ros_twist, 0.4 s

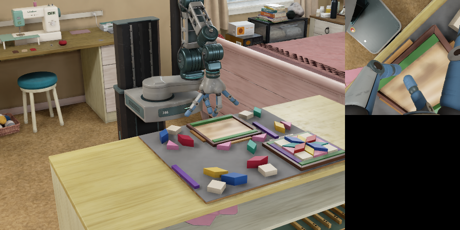R 323 139 63, 0 0 -100, 100 3 0, 13, tips 0 -16 157, 124 0 138, 0 16 158, -124 0 138. Base. Camera 1927 -815 825, -83 40 -38, 44 90 -3

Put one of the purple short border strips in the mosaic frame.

twist: {linear: {x: 0.138, y: 0.110, z: 0.015}, angular: {x: 0.00, y: 0.00, z: 1.15}}
gripper: {position: 0.013}
thumb: {thumb_x: 0.000, thumb_y: 0.000, thumb_z: 0.000}
index: {index_x: 0.000, index_y: 0.000, index_z: 0.000}
middle: {middle_x: 0.000, middle_y: 0.000, middle_z: 0.000}
ring: {ring_x: 0.000, ring_y: 0.000, ring_z: 0.000}
cmd_vel: {linear: {x: 0.000, y: 0.000}, angular: {z: 0.000}}
